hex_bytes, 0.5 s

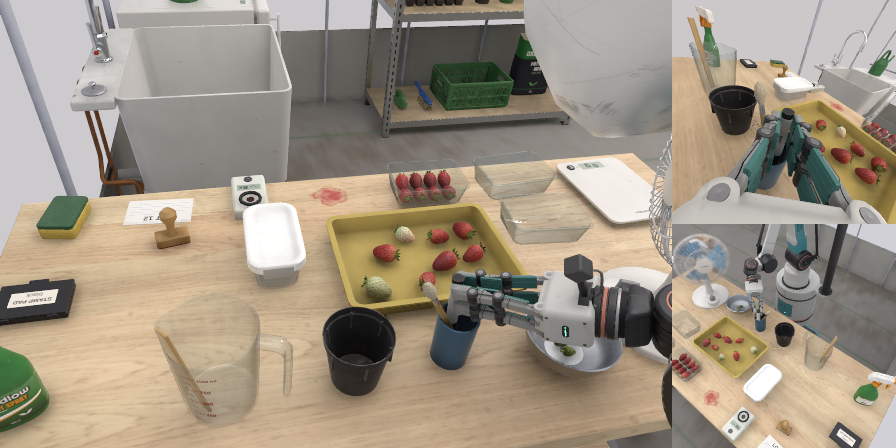R 208 526 487, -84 32 44, 46 0 89, 16. Camera 655, 3 64 77, 100 -4 0

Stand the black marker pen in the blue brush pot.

7AD7FA810800800800F05
